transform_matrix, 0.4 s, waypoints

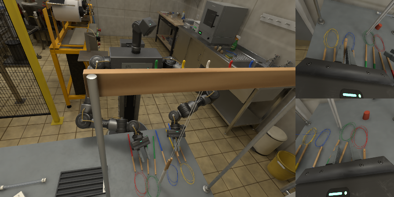R 610 -10 78, 79 24 -56, 29 -96 0, 30. L 597 194 106, 81 -11 -58, -14 -99 0, 8. Base. Camera 1032 -205 922, -73 26 -63, 23 96 12
right matrix: 0.533 0.293 0.794 0.610 0.166 -0.956 0.241 -0.010 0.830 0.003 -0.558 0.078; gripper: 0.030
left matrix: 0.573 -0.135 0.809 0.597 -0.081 -0.991 -0.108 0.194 0.816 -0.004 -0.578 0.106; gripper: 0.008
base: 0.000 0.000 0.000

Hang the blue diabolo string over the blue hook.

right matrix: 0.572 0.172 0.802 0.604 0.102 -0.985 0.139 0.041 0.814 0.002 -0.581 0.070
left matrix: 0.525 -0.280 0.804 0.611 -0.157 -0.960 -0.231 0.223 0.837 -0.005 -0.548 0.273; gripper: 0.000
